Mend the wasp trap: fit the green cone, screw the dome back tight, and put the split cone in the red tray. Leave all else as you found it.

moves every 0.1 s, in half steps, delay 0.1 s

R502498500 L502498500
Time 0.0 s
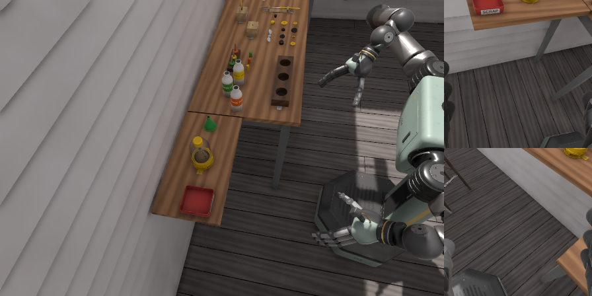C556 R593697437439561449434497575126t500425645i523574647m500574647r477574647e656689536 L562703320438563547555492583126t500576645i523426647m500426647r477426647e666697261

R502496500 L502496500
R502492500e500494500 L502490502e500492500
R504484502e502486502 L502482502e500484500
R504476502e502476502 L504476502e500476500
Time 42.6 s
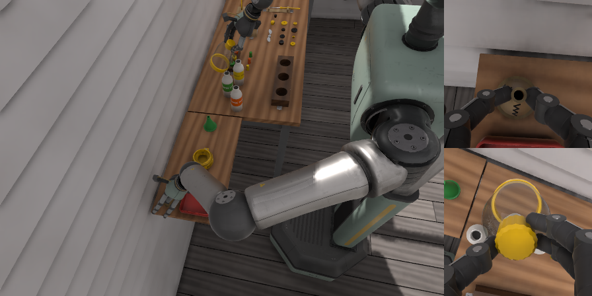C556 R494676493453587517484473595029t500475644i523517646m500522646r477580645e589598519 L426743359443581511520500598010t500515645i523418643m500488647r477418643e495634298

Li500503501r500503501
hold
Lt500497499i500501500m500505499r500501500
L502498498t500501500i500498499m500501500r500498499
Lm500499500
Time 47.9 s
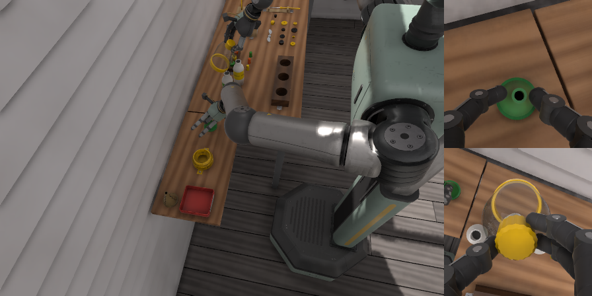C556 R494676493453587517484473595029t500475644i523517646m500522646r477580645e589598519 L465742451451580533556500583023t500521645i523399630m500481647r477399630e502643361

Lt500495500i500499499m500506500r500499499
Lt500495500m500506500
Lt500495500
Lt500498499m500504498
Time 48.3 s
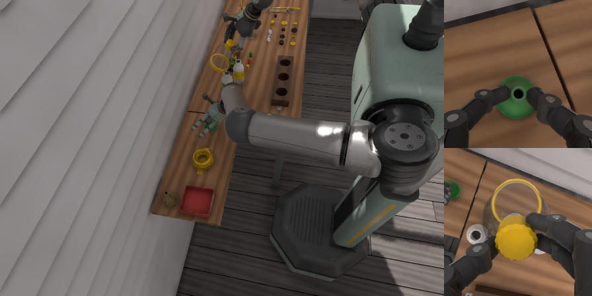C556 R494676493453587517484473595029t500475644i523517646m500522646r477580645e589598519 L465742451451580533556500583014t500517645i523398629m500486647r477398629e502643361

Lt500496498i500504503m500508496r500504503
Lt500495497i500506505m500511495r500506505
Li500506505m500510496r500506505
L502494498t500494498i500506505r500506505
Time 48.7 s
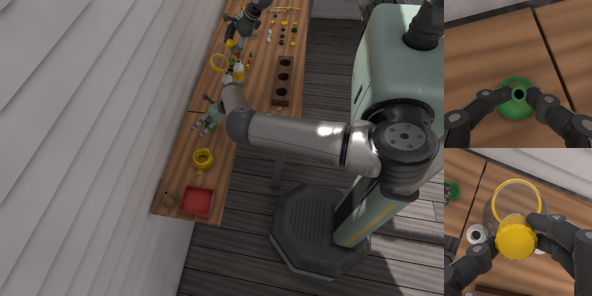C556 R494676493453587517484473595029t500475644i523517646m500522646r477580645e589598519 L465742451451580533556500583010t500516645i523400631m500488646r477400631e502643361

L502476498i500506505r500506505
L501454496i500507505r500507505
L501436494i500507504r500507504
L499432484500498500500i500507504m500509497r500507504
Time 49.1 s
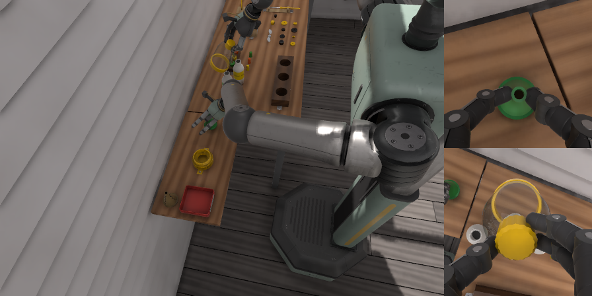C556 R494676493453587517484473595029t500475644i523517646m500522646r477580645e589598519 L465738451451580533556500583010t500516644i523407637m500488646r477407637e501640360

L495450454500496500500i500507504r500507504
L489474423500492498500i500507504r500507504
L488494407500490498500i500507504r500507504
L486500405500490498500i500507503r500507503
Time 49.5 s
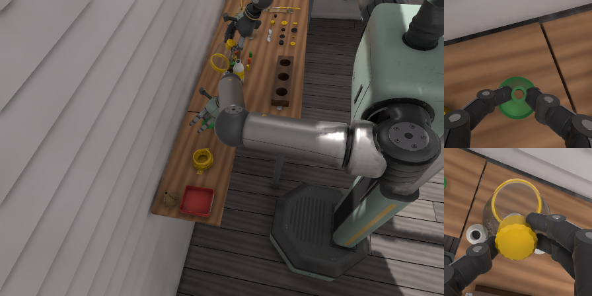C556 R494676493453587517484473595029t500475644i523517646m500522646r477580645e589598519 L464728442450581531553500585010t500515644i523416642m500488646r477416642e496633351

L487506403498490498500
L487506403498490498500
L490506404500490498500
L489504409500490498500
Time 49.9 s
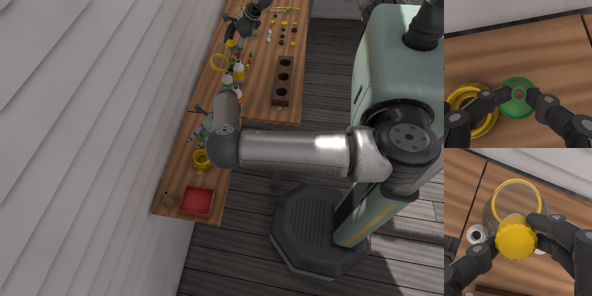C556 R494676493453587517484473595029t500475644i523517646m500522646r477580645e589598519 L461729421449581527547500588010t500515644i523422645m500488646r477422645e492631335

L489502423500492498500
L493502442
L498500470498498498500
hold
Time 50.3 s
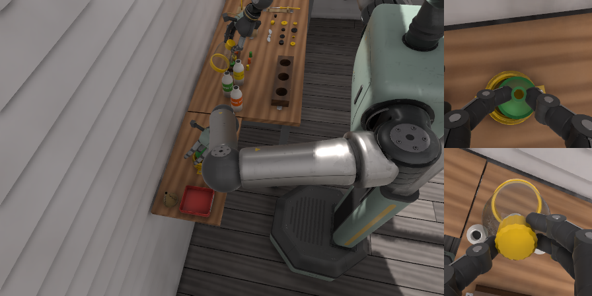C556 R494676492453587517484473595029t500475644i523517646m500522646r477580645e589598519 L459729405448582524542500591010t500515644i523423645m500488646r477423645e491630322

hold
hold
L498506500
L496512499
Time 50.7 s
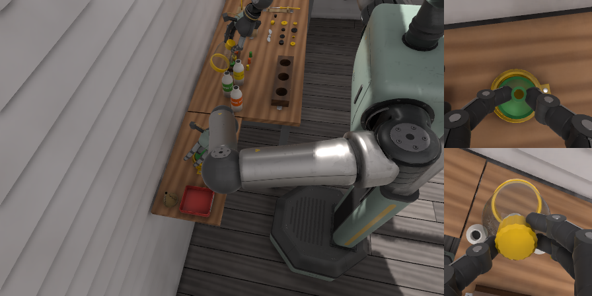C556 R494676493453587517484473595029t500475644i523517646m500522646r477580645e589598519 L459729404449583523541501591010t500515644i523423645m500488646r477423645e491630322

L498516498
L500520500
L502520500
L502520498
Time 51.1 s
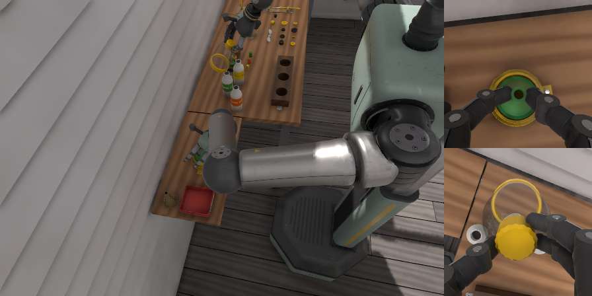C556 R494676492453587517484473595029t500475644i523517646m500522646r477580645e589598519 L458733404449583523541500591010t500515644i523423645m500488646r477423645e491632323

hold
Ri500481493m500479492
hold
hold
